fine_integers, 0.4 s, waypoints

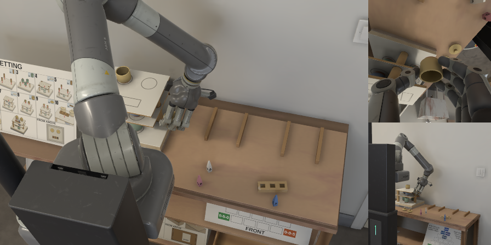R 471 16 194, -10 39 -92, -97 -26 -1, 44, tips 0 -31 175, 30 26 177, 0 35 179, -30 25 177. Camera -404 -336 1302, 60 21 -77, 25 -97 -7
47055,1554,19384,-22593,17323,4678,4365,0,-3148,17536,3034,2598,17692,0,3547,17860,-3034,2535,17684

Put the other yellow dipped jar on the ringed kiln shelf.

52311,6228,25504,-22604,17301,4823,2922,0,-2901,17536,3034,2833,17793,0,2694,17709,-3034,2754,17731
